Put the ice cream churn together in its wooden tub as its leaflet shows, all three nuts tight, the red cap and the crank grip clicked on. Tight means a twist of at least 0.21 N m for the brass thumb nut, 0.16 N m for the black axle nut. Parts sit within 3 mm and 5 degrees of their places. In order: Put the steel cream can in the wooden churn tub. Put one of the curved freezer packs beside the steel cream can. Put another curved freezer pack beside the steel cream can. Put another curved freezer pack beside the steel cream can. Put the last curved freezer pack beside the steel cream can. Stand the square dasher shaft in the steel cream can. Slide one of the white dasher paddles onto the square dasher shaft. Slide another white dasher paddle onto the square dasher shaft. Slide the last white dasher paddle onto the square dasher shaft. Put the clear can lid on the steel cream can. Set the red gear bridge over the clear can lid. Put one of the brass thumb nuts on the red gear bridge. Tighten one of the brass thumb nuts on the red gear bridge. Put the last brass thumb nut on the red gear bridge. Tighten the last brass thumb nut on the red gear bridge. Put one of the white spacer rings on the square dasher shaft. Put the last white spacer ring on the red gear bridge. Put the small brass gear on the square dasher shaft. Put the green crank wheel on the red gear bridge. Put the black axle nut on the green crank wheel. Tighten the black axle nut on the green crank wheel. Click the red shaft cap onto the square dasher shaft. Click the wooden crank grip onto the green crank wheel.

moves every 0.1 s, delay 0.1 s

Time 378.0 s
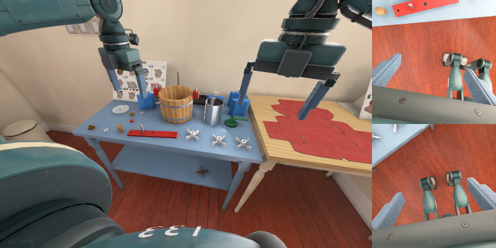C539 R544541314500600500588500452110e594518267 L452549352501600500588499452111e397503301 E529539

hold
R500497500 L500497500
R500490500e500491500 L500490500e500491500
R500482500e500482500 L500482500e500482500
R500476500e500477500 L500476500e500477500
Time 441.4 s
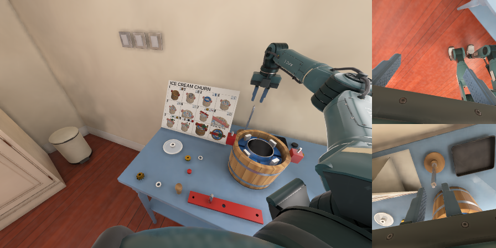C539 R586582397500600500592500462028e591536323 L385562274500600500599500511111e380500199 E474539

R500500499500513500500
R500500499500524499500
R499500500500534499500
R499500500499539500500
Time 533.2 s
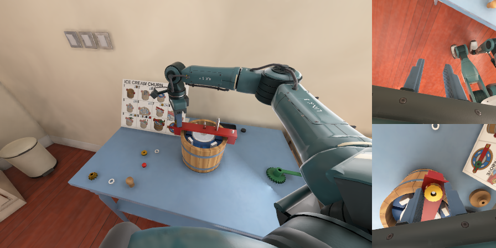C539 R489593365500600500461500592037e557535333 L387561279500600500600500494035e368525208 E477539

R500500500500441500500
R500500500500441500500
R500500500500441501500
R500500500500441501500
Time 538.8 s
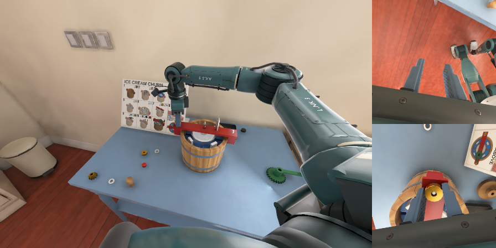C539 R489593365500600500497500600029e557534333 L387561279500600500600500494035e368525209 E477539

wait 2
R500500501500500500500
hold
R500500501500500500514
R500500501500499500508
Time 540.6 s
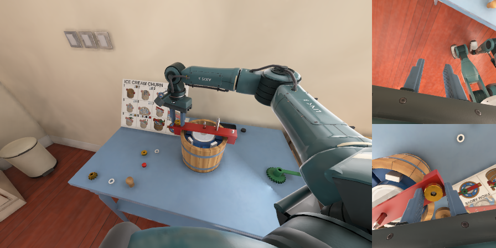C539 R489593365500600500409500541037e557535333 L387561279500600500600500494035e368525208 E477539

R500500500500441500500
R500500500500441501500
R500500500500441501500
R500500500500441500500
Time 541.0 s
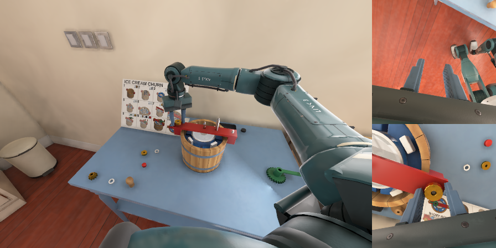C539 R489593365500600500410500456037e557536333 L387561279500600500600500494035e368525208 E477539

R500500500500441500500
R500500500500442500500
R500500500500441501500
R500500499500441501500e501498500
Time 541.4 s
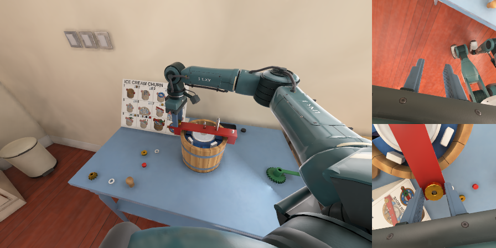C539 R489593365500600500475500403037e557537333 L387561279500600500600500494035e368525208 E477539

R500500499500441500500
R500500500500441500500
R500501500500441500500
R500500500500441501500
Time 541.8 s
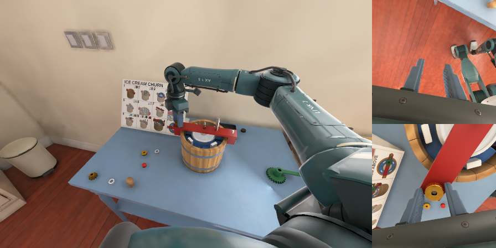C539 R489594365500600500558500418037e557537333 L387561279500600500600500494035e368525209 E477539

R500500500500441501500
R501500500500441500500
R501500500501441500500
R500500501501441500500
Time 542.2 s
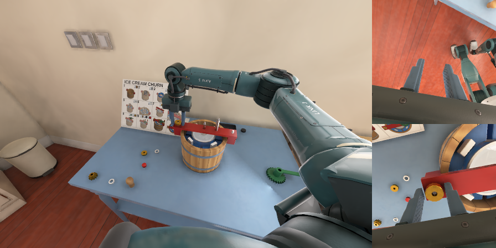C539 R489594365500600500600500491037e557538333 L387561279500600500600500494035e368525208 E477539

R500500501500443500500e499499500
R500500500500451500500
R500500500500462500481
R500500500500479500500
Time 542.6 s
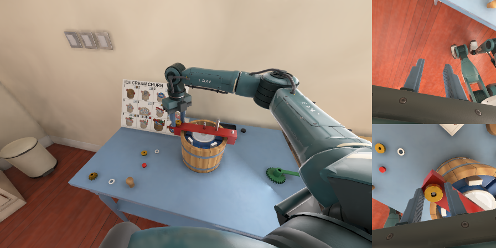C539 R489594365500600500575500566037e557538333 L387561279500600500600500494035e368525208 E477539

R500500500500492500500
R500500500500499500500
R500500500500503500500
R500500500500515500500
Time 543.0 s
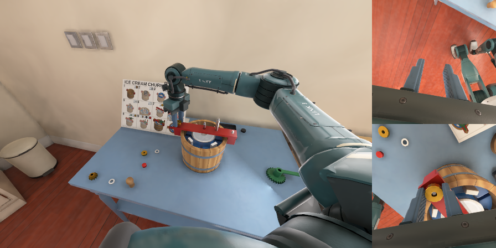C539 R489594365500600500561500580029e557538333 L387561279500600500600500494035e368525208 E477539

R500500500500528500500
R500500500500542500500
R500500500500552500500
R500500500500557500500e499495500
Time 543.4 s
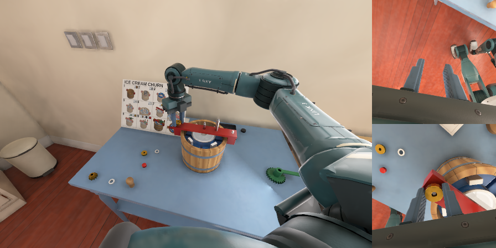C539 R489594365500600500586500551029e557539333 L387561279500600500600500494035e368525208 E477539

R500500500500558500500
R500500500499557500500
R499500500499557500500
R499500500500558500500
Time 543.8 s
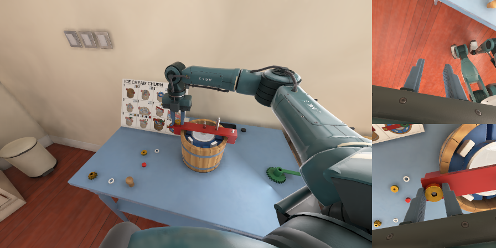C539 R489593365500600500595500470029e557536333 L387560279500600500600500494035e368525209 E477539

R499500500500558499500
R499500500500557500500
R498500500500557500500
R498500500500558500500
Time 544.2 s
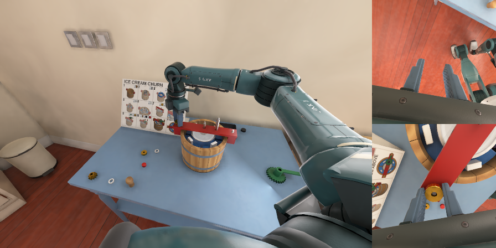C539 R489593365500600500541500409029e557536333 L387560279500600500600500494035e368525209 E477539

R498500501500558500500
R498500501500557500500
R498500501500557500500
R498500501500557500500
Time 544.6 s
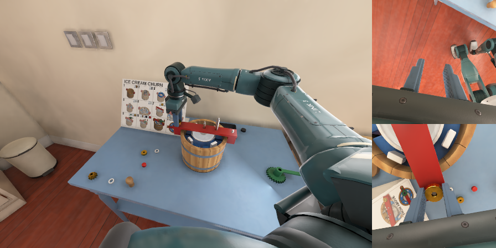C539 R489593365501600500459500409029e557536333 L387560279500600500600500494035e368525209 E477539

R498500501500558500500e499497500
R498500502501558500500
R498500502501557500500
R499500502501557500500
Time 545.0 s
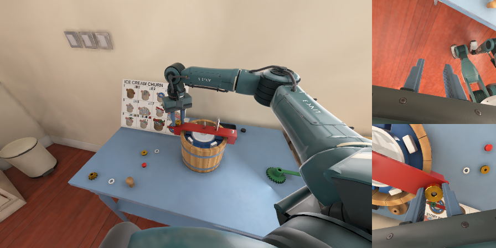C539 R489594365500600499404500471029e557536333 L387561279500600500600500494035e368525209 E477539

R499500502501558500500
R499500502501558500500
R499500502500556500500e498494500
R500500502500548500500
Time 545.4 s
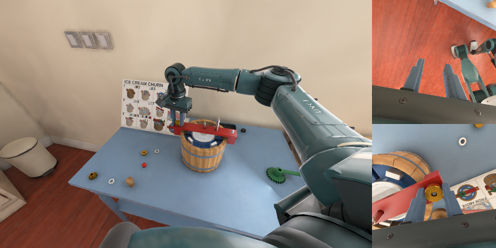C539 R489594365500600500415500552029e557536333 L387561279500600500600500494035e368525209 E477539

R500500502500537499500
R500500502500521499500
R500500502500508500500
hold
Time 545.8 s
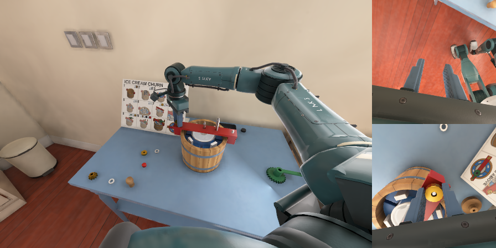C539 R489594365500600500454500589029e557534333 L387561279500600500600500494035e368525209 E477539

hold
R500500500500500500500
hold
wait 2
R500500500500500500514
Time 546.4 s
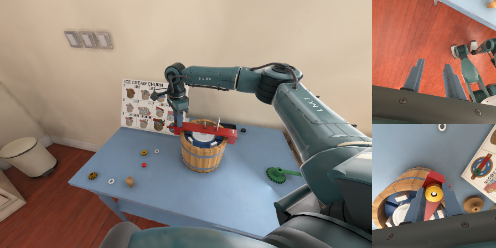C539 R489594365500600500456500590029e557534333 L387561279500600500600500494035e368525209 E477539

R500500500500500500508
hold
hold
R500500500500498500500
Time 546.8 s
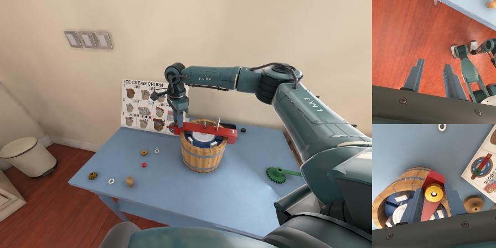C539 R489594365500600500456500590037e557534333 L387561279500600500600500494035e368525209 E477539

R500500501500488500500
R500500502500474500500
R500500501501459500500
R500500500501448500500
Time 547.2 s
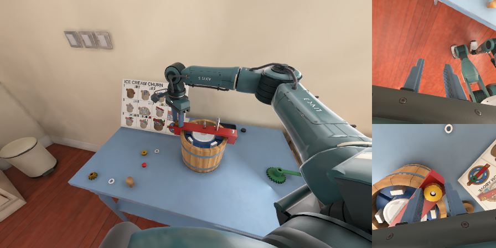C539 R489593366500600500434500575037e557535333 L387561279500600500600500494035e368525208 E477539

R500500500500443500500
R500500500500441500500
R500500500500441500500
R500500500500442500500
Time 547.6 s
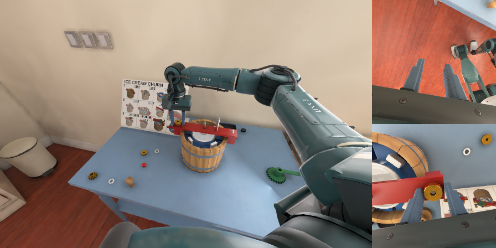C539 R489594366500600500400500501037e557536333 L387561279500600500600500494035e368525208 E477539

R499500500500442500500e499500500
R499500500500441501500
R500500500500441501500
R501500500500441500500
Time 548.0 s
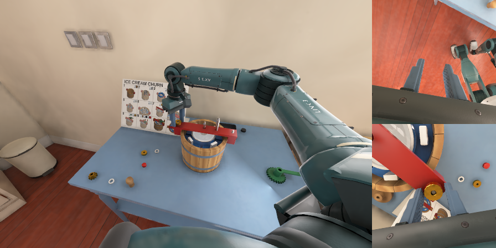C539 R489593366500600500434500425037e557536333 L387561279500600500600500494035e368525209 E477539

R500500499500441500500
R500500499500442500500e500499500
R500500500500442500500
R500500500500442501500
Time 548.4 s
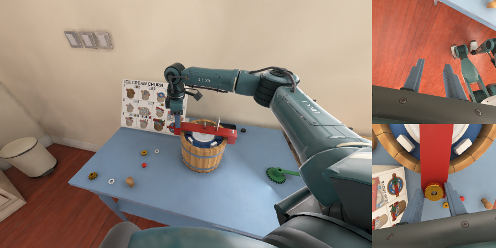C539 R489594365500600500514500401037e557537333 L387561279500600500600500494035e368525208 E477539

R500501500500449500500
R500500500500459500481
R500500500500475500500
R500500500500490500500
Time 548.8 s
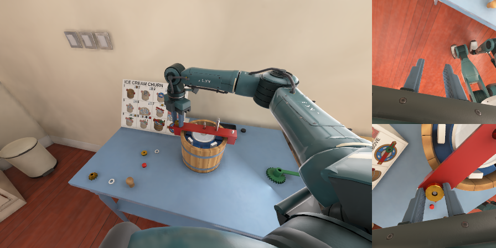C539 R489594365500600500574499432030e557538333 L387561279500600500600500494035e368525208 E477539

hold
R500500501500501500500
R500500501500512500500
R500500501500527500500
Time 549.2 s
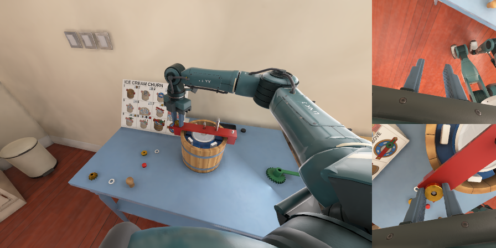C539 R489594365500600500575499434029e557538333 L387561279500600500600500494035e368525209 E477539

R500500501500542500500
R500500501500553500500e499495500
R500500501500558500500
R500500501500559500500
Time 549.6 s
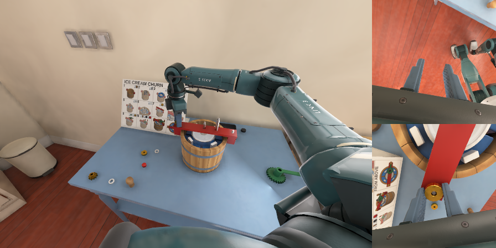C539 R489593365500600500521500402029e557536333 L387560279500600500600500494035e368524209 E477539

R500500501500559499500
R500500501500559499500
R500500501500559500500
R500500501500559500500
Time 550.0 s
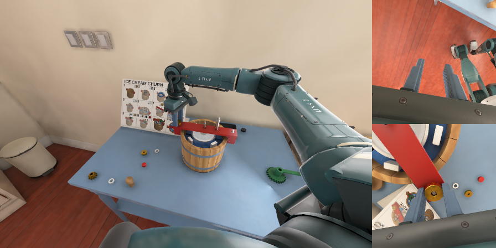C539 R489593365500600500439500421029e557536333 L387560279500600500600500494035e368524209 E477539

R500500501500559500500
R499500501500559500500
R499500501500559500500
R499500501500559500500
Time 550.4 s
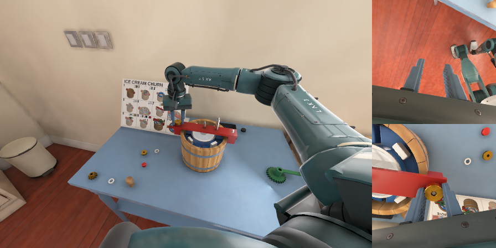C539 R489593365500600500400500496029e557535333 L387560279500600500600500494035e368524209 E477539

R500500501500558500500
R499500501500558500500
R499500501500551500500e499496500
R499500501500541500500
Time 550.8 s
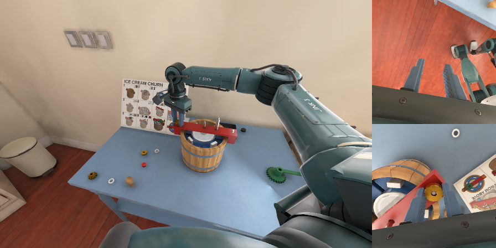C539 R489593365500600500431500572029e557535333 L387560279500600500600500494035e368525209 E477539

R499500501500525500500
R498500501500510500500
R498500501
hold
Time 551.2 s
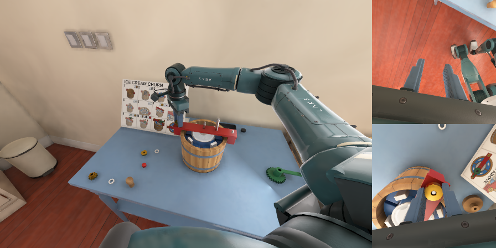C539 R489594366500600500455500589029e557535333 L387561279500600500600500494035e368525209 E477539

R498500501500501500500
R498500501500507500500
R498500501500514501500
R498500501500518501500
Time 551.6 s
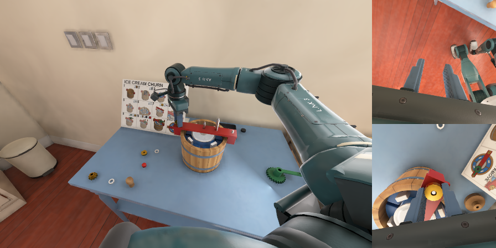C539 R489594366501600500461500592029e557535333 L387561279500600500600500494035e368525209 E477539

R498500501500519500500
R498500501500514500500
hold
hold
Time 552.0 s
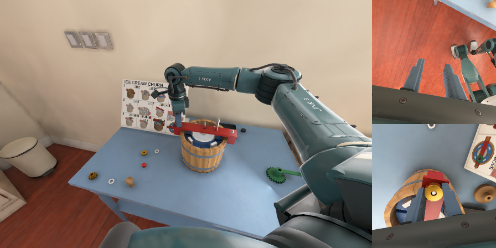C539 R489594365501600500481500598029e557535333 L387561279500600500600500494035e368525209 E477539

R500500500500500500500
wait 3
R500500500500500500515
R500500500500500500512
hold
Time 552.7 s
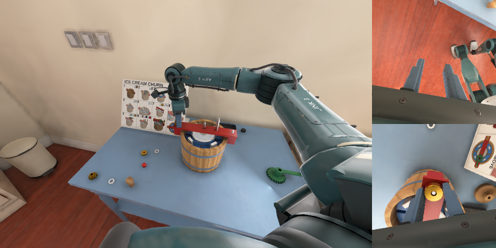C539 R489594365501600500482500598036e557535333 L387561279500600500600500494035e368525208 E477539

hold
hold
R499497500
R499493501
R499486501500501501500
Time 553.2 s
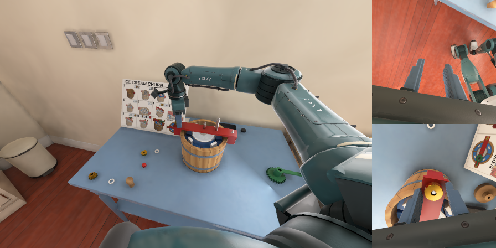C539 R489593365501600500482500598041e557534333 L387561279500600500600500494035e368525208 E477539

R499480500
R500479500
R500485500
R500492500
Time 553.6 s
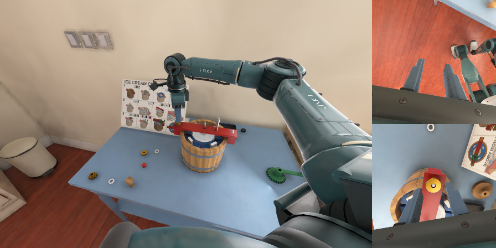C539 R489585366500600500483500598041e557531333 L387561279500600500600500494035e368525209 E477539

hold
R500499500
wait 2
B500501500
B501504498
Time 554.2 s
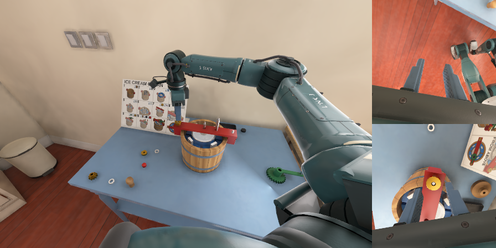C539 R489584366500600500483500598041e557531332 L387561279500600500600500494035e368525208 E477539

B502508497
B502512495
B503516494
B504520492
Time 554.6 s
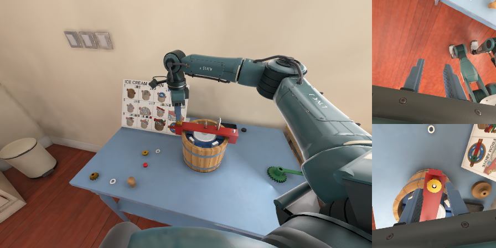C539 R489584366500600500483500598041e557531332 L387561279500600500600500494035e368525208 E477539

B504524490
B505527489
B506529488
B506532487
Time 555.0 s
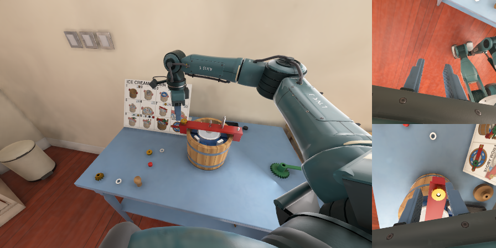C539 R489584366500600500483500598041e557531332 L387561279500600500600500494035e368525209 E477539

B506534486
B507536485
B507537485
B507538485
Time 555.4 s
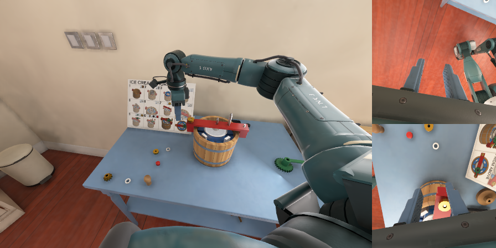C539 R489584366500600500483500598041e557531333 L387561279500600500600500494035e368525209 E477539

B508539484
B508539484
B508539484
B507538485
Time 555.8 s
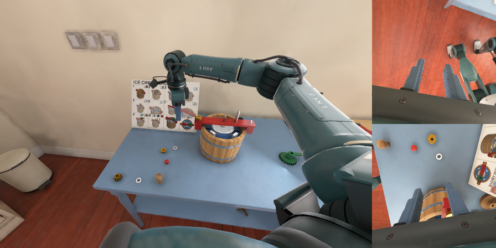C539 R489584366500600500483500598041e557531332 L387561279500600500600500494035e368525209 E477539

B507537485
B507535486
B506533486
B506530487
